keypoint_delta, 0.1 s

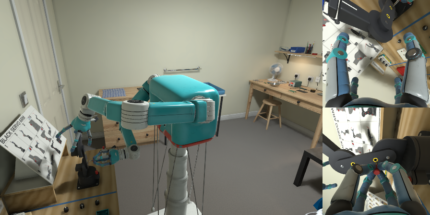R -359 657 856, -95 2 -32, 23 71 -66, 8, tips 0 -11 124, 13 0 123, 0 10 124, -9 0 123. L -411 481 776, -49 87 -6, 83 48 29, 126, tips 0 73 123, 73 0 123, 0 -72 124, -73 0 123. Base. Camera 1595, 0 38 93, 100 0 0

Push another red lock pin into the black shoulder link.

R495500496501505500496494510t500515491i479499487m502478486r517499489 L500500500t500500500i500500500m500500500
